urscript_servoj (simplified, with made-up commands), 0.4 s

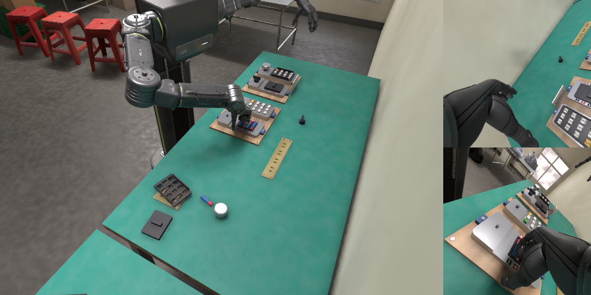R joints 84 36 -105 102 107 -51 -53, 427 -45 45, 3 -8 -100, -31 95 -8, 38, tips 12 5 105, 13 74 105, 5 37 62, -8 34 55, -18 33 50. L joints -63 64 91 126 89 -81 10, 327 465 264, 0 0 -100, -100 0 0, 81, tips 13 10 103, 18 -89 104, 3 -90 105, -11 -90 102, -24 -88 86. Torso joints 693. Base. Camera 985 -664 763, -51 48 -72, 69 73 0
right: servoj([1.4636, 0.6220, -1.8263, 1.7763, 1.8740, -0.8841, -0.9237])
right: rq_move(135)
right: set_thumb([0.012, 0.005, 0.105])
right: set_index([0.013, 0.074, 0.105])
right: set_middle([0.005, 0.037, 0.062])
right: set_ring([-0.008, 0.034, 0.055])
right: set_little([-0.018, 0.033, 0.050])
left: servoj([-1.1027, 1.1137, 1.5941, 2.2017, 1.5544, -1.4157, 0.1762])
left: rq_move(0)
left: set_thumb([0.013, 0.010, 0.103])
left: set_index([0.018, -0.089, 0.104])
left: set_middle([0.003, -0.090, 0.105])
left: set_ring([-0.011, -0.090, 0.102])
left: set_little([-0.024, -0.088, 0.086])
set_torso([0.693])
set_base([0.000, 0.000, 0.0000])

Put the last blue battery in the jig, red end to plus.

right: servoj([1.5345, 0.7149, -1.8174, 1.8310, 1.8682, -0.8924, -0.7937])
right: rq_move(131)
right: set_thumb([0.013, 0.004, 0.105])
right: set_index([0.013, 0.075, 0.106])
right: set_middle([0.005, 0.037, 0.063])
right: set_little([-0.018, 0.033, 0.049])
left: servoj([-1.1014, 1.1128, 1.5981, 2.2047, 1.5560, -1.4196, 0.1780])
set_base([0.000, 0.000, 0.0003])
